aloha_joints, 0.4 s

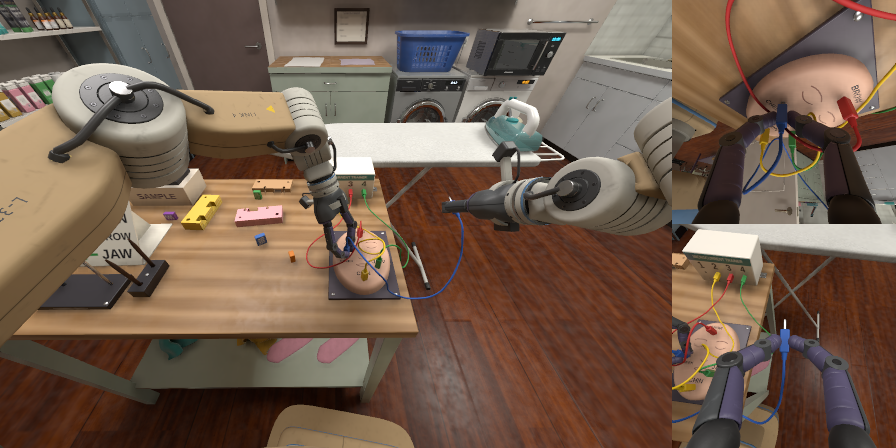R joints 127 35 -110 126 -62 -25 -105, 498 -175 171, 73 19 -66, 25 -97 -1, 6, tips 0 -11 146, 0 12 146. L joints 109 -1 -120 57 -55 50 -44, 456 34 56, -21 -36 -91, 91 -41 -5, 5, tips 0 9 145, 0 -12 146. Torso joints 406. Base. Camera 114 11 459, 72 11 -69, 14 -99 0
[1.909, -0.015, -2.096, 0.996, -0.963, 0.877, -0.768, 0.04, 0.000, 0.009, 0.145, 0.000, -0.012, 0.146, 2.211, 0.604, -1.915, 2.201, -1.079, -0.443, -1.825, 0.05, 0.000, -0.011, 0.146, 0.000, 0.012, 0.146, 0.406, 0.000, 0.000, 0.000]

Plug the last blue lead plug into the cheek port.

[1.900, -0.022, -2.103, 0.984, -0.958, 0.879, -0.770, 0.00, 0.000, -0.018, 0.129, 0.000, 0.027, 0.120, 2.211, 0.604, -1.914, 2.200, -1.079, -0.442, -1.826, 0.00, 0.000, 0.002, 0.140, 0.000, -0.007, 0.137, 0.406, 0.000, 0.000, 0.000]
